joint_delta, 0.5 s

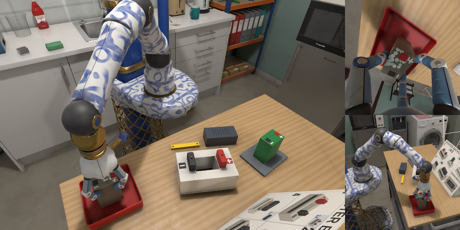R joints 54 39 -8 80 5 60 -44, 336 -466 92, -1 -1 -100, 95 -32 -1, 51, tips 0 -39 148, 23 18 145, -28 17 146. Torso joints 524. Camera 686 -561 623, -52 54 -66, 72 69 0

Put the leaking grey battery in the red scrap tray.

R499500499500499501501503t500498500i502501500m498501500
